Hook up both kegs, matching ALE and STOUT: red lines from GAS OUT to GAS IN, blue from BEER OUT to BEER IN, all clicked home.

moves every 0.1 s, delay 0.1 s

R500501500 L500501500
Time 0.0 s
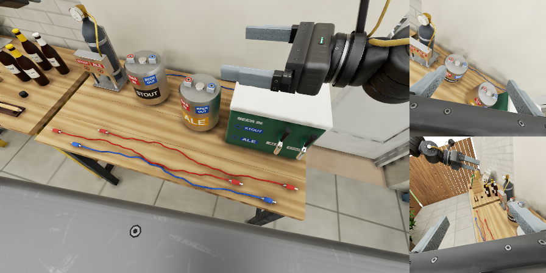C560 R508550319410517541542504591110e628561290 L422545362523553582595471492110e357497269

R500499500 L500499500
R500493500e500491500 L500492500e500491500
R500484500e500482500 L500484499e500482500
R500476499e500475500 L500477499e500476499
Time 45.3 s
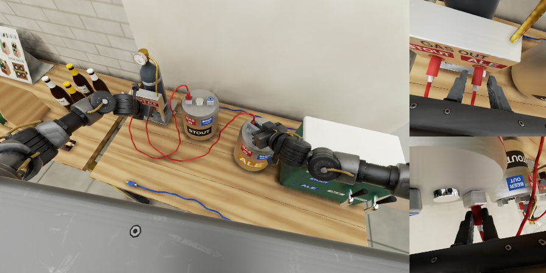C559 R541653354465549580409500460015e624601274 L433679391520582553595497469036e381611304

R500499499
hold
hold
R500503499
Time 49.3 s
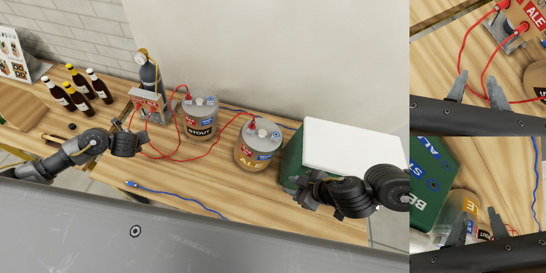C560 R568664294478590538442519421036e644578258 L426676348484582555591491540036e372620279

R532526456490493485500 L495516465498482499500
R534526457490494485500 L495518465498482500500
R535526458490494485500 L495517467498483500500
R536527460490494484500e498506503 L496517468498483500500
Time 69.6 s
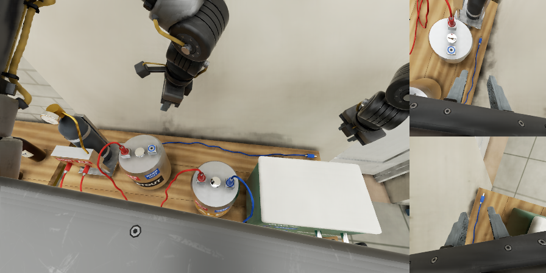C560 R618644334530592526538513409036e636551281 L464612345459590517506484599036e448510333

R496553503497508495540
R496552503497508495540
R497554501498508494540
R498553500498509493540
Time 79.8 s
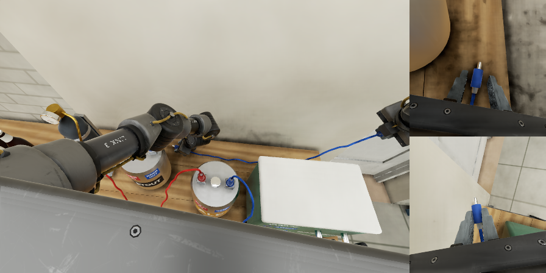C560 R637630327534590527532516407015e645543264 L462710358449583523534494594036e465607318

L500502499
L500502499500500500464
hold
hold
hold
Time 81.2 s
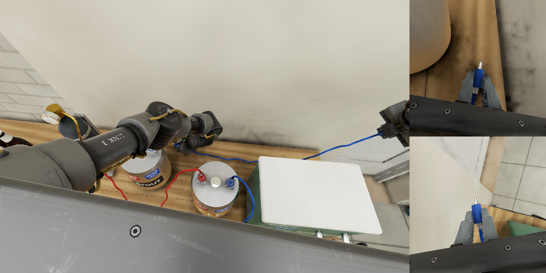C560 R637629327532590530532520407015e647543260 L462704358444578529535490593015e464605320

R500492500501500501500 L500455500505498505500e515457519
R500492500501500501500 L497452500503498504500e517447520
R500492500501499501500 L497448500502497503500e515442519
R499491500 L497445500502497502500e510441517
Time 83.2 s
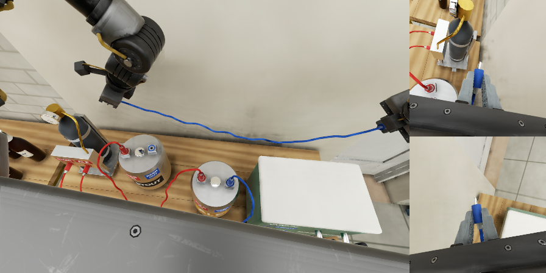C560 R620613321531589533533522408015e642527265 L417614351441577525520484597015e425511335

R494500481e498493499 L487499470496496495500
R499501488 L497501482497498497500
L501500493
hold
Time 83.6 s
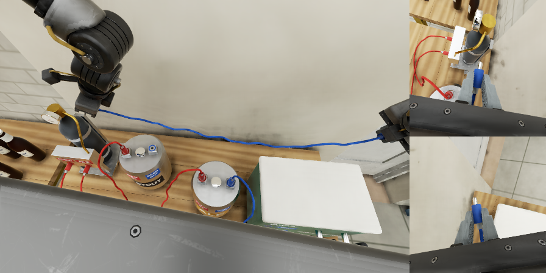C560 R617612314532589531534520408015e641524266 L410613340446582518515488598015e414508331

hold
hold
hold
L499501499
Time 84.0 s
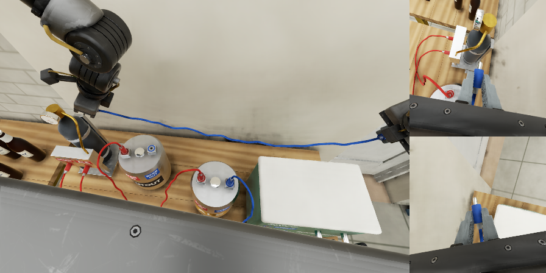C560 R617613314532590531534520408015e640524265 L409613339446582518515489598015e413507331

R500501499 L499501499
R500501499
hold
R499500500
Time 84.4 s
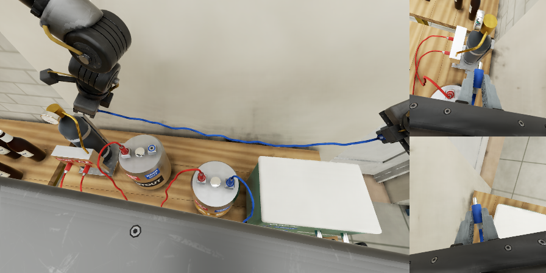C560 R617613314532590531534520408015e640524266 L409613339446582518515488598015e412508331

hold
hold
hold
B494500500
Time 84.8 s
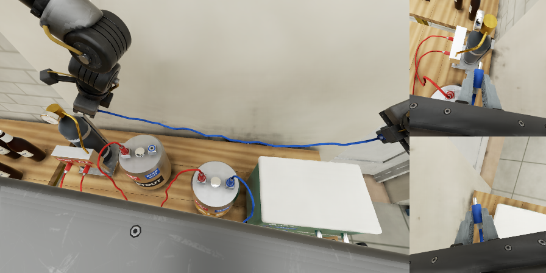C560 R617612314532590531534520408015e641524266 L409613339446582518515489598015e413508331

B483500500
B469500501
B457500501
B447500501
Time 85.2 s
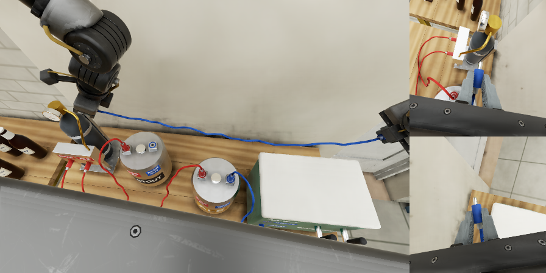C560 R617613313532590530533519408015e640523263 L409614338446582517515489598015e412507328

B440500501
B436500501
B437500501
B440500501
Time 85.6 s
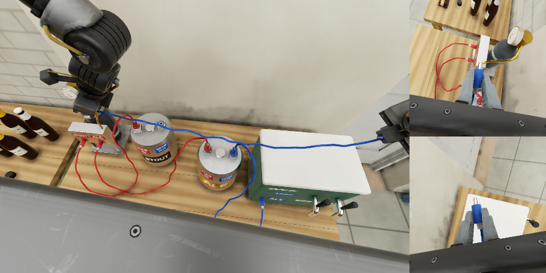C560 R617612314532589531534520408015e641524266 L409613339446582518515488598015e413508332

B445500501
B453500501
B464500500
B478500500
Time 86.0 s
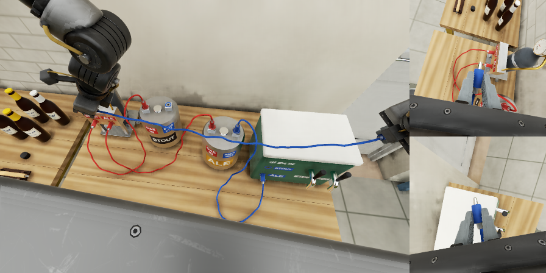C559 R617612314532589531534520408015e641524267 L409613339446582518515488598015e413508332

hold
hold
hold
hold
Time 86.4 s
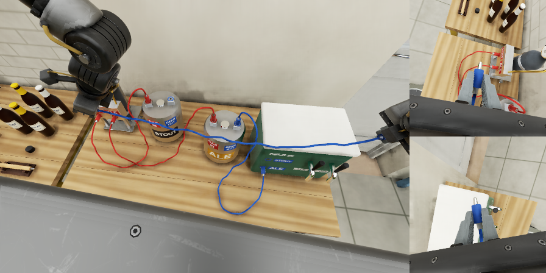C560 R617612314532589531534520408015e641524266 L409613339446582518515488598015e413508332

hold
hold
hold
hold
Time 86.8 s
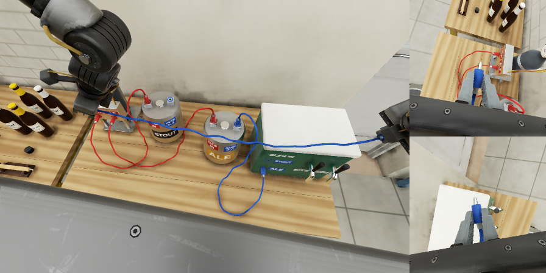C560 R617612314532590531534520408015e640524266 L409613339446582518515488598015e413508331

hold
hold
hold
hold
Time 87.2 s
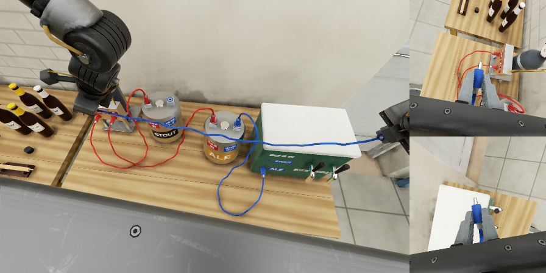C560 R617613314532590531534520408015e640524265 L409613339446582518515489598015e412508330

hold
hold
hold
hold
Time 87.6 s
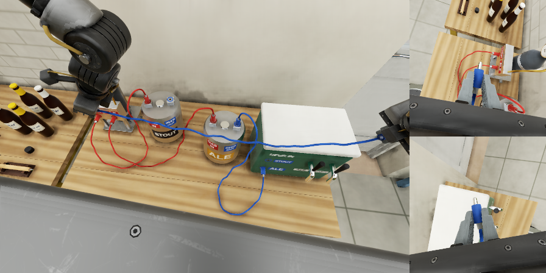C560 R617612314532590531534520408015e640524266 L409613339446582518515488598015e412508331

hold
hold
hold
hold
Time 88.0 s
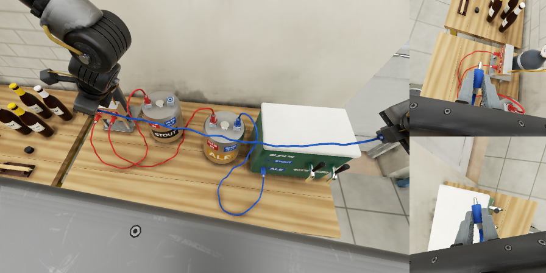C560 R617612314532590531534520408015e640524266 L409613339446582518515489598015e412508331

hold
hold
hold
hold
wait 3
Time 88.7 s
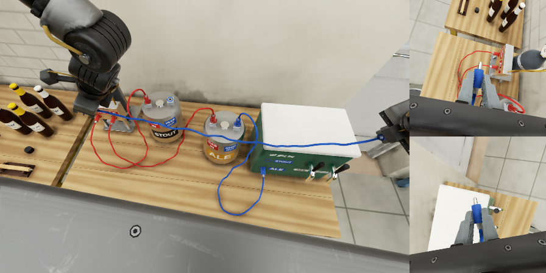C560 R617612314532590531534520408015e640524266 L409613339446582518515489598015e412508331

hold
R497503500500497502500 L503502502502498496500
R494505499500493504500 L507503504503496492500
R491508498500489507500 L511504507505494487500
R489510497501487508500 L515505509506493484500e465505491
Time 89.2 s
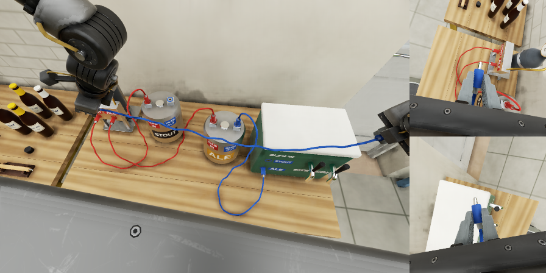C560 R615614314527591533539521410015e642525263 L411614340451585518510485598015e410507330

R487513497501486508500 L517506512507492483500e462512492
R484515497502485508500 L519507514506492483500e466513492
R480517497502485508500 L520508517506492483500e471514493
R478520496502486508500e511528480 L522507519506492483500e472520495
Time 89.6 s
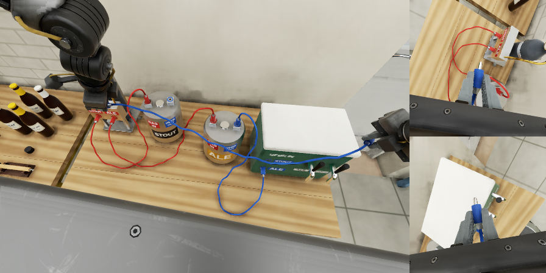C560 R610619313509592538553528420015e648533254 L418616346470593521494476597015e396511327

R476523494503486508500e509529483 L524508520507491483500e474524497
R473527493504485507500e507526486 L524509521507491483500e476528498
R469529492505485506500 L525509522507492483500e480526498
R467532491505486506500 L525509523507492483500e483528499
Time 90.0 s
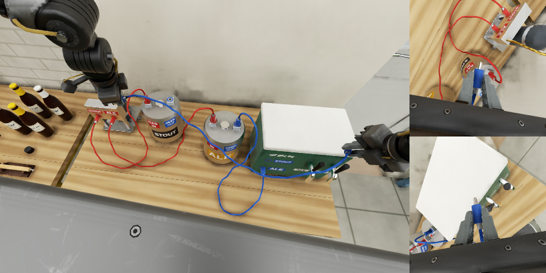C560 R599628311492590542565536434015e651543248 L428619354490596527476471593015e385520326

R466533490505487505500 L524509523506492483500e485529499
R466534490506487503500 L524510524506491483500
R467533490506488502500 L524511524507491483500
R468533490506489501500 L524511524507491483500
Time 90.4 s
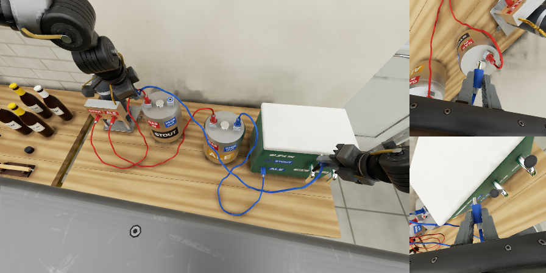C560 R585642307480587546574544450015e651553248 L438622364508593535458471586015e380531326

R470532492506490500500 L522510523507492483500
R471530493506491499500 L521511523507492484500
R472529493505492499500 L519512522507491484500
R473528494505492498500 L519512522507491483500
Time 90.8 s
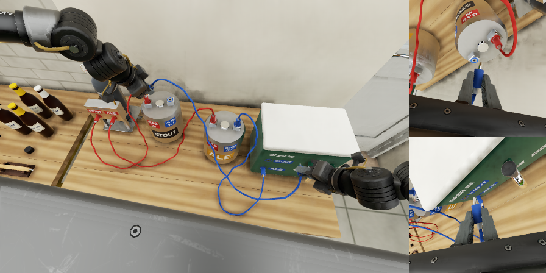C560 R573654304474583549581547464015e649566252 L447627373523586546441475577015e377541326

R475527495506492496500e488534510 L517513521507491483500
R476526496506493495500 L516513519507491483500
R478525498506493494500 L513513517507491483500e495526495
R479523500506493494500 L511513515507491483500
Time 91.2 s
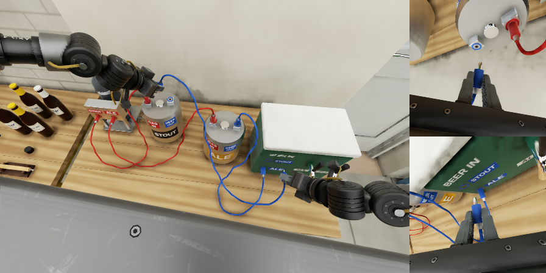C560 R563664303474581553587544476015e644580257 L454631382535574557427484566015e374552325

R482520503506493492500 L510513512507491483500
R485518506506494490500 L508514510507491484500
R490514511505496491500 L505516508506493487500
R494509514504497493500 L503517505504495491500
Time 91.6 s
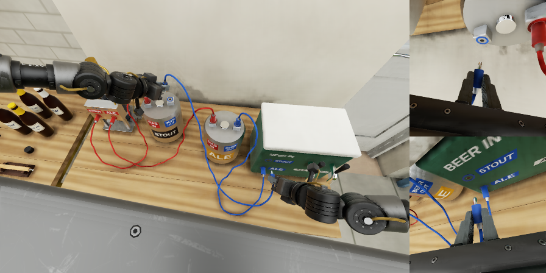C560 R557672305478579557593534488015e637593259 L458636387542560568416496555015e373563323

R498505510 L502512502
hold
hold
hold
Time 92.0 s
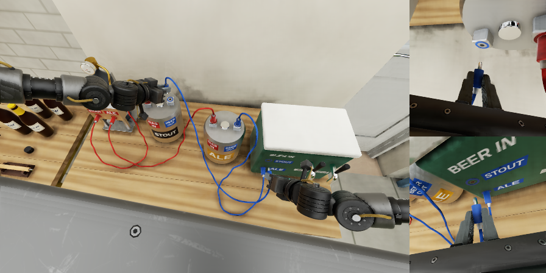C560 R556674308481579559595530490015e634597262 L458640388543556571415500552015e373570322

hold
hold
R500501501 L500501500500500499500
L502501500
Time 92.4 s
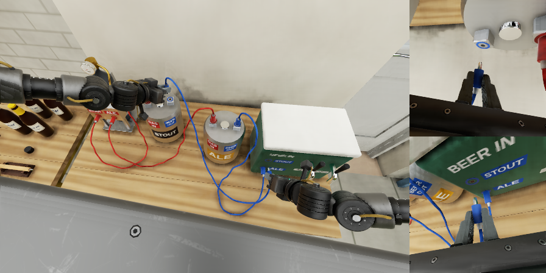C560 R556674308481579559595530490015e634597262 L458640388543556571415500552015e373570322

R501502500 L502501500
hold
hold
hold
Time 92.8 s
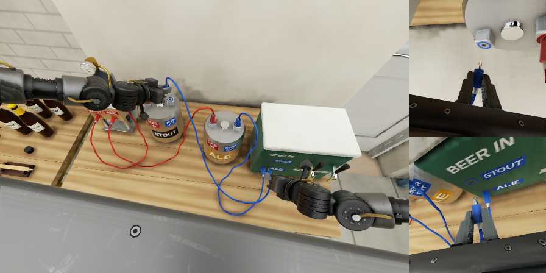C560 R556674308481579559595530490015e634597262 L458640388544555571415500552015e373570322

R501500510 L500512500
R502500519 L500522499
R502500520 L500523500500500501500e507511502
R501501513 L499516501e505506502
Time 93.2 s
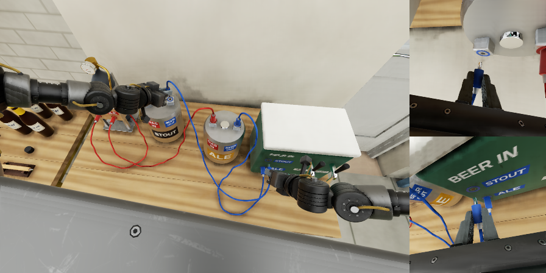C560 R557674313481579559595530490016e634595265 L459645388544556571415500552015e375573322

R501501509 L500511500e503504501
R501501509 L500510498e502505500
R501500510 L500510499e503506500
R501501512 L500514500e504506501
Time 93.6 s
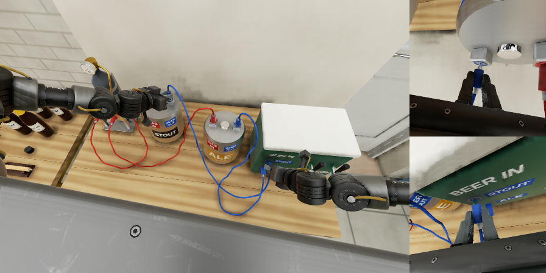C560 R557674317481579558595530490015e633593268 L459650389543555571415499552015e376576323

R502501517 L500519500
R502501519e496493512 L500523500
R501501518 L500522500
R501501516 L500517500
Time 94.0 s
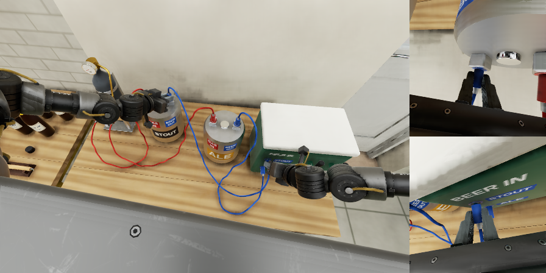C559 R557674321480580557595530491016e633591273 L459653390543553573414499552016e378579325

R501501507 L500510500
R500501502 L500504500
R500501500 L500501500
R500501499 L500499500
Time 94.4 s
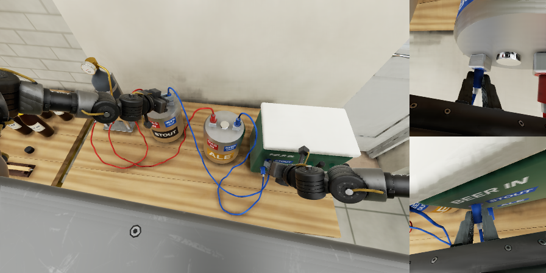C560 R557674320481579558595530491016e632591271 L458652388543555571415500552015e377578323

hold
R500500499
hold
hold
R499501499500501500521 L499499500501500500521
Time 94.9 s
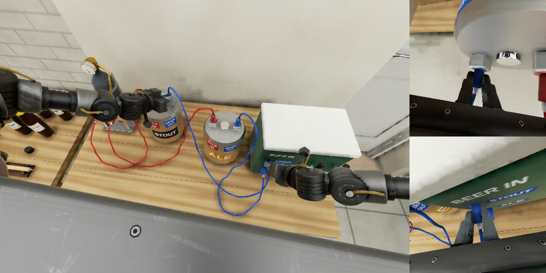C560 R557674319481579558595530490016e633591270 L459652388543556571415500552015e377577322

hold
hold
R500501499
hold
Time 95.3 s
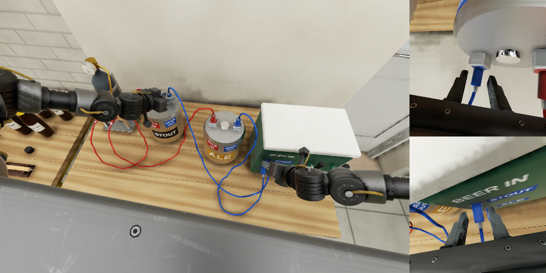C560 R557674319481579559595530490037e632592271 L458652389543555571415499552036e377577323

hold
R501498497 L497497495
R502492493 L491489486
R503486489 L482479477
R504481485 L475471471e467479477
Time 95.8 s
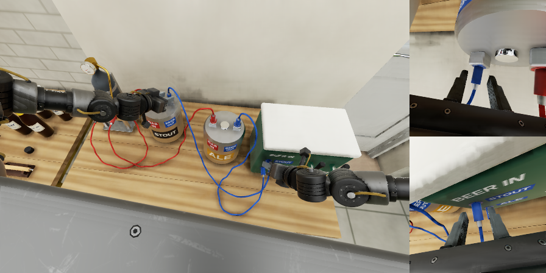C560 R557673318481579558595530489037e633591269 L457650386543556571415499552036e374576320

R505478483 L469466470e463474471
R504477483 L467464472e463474466
R504478483500499500530 L467464475499500500529e464474462
R504478483 L466463476e466476457
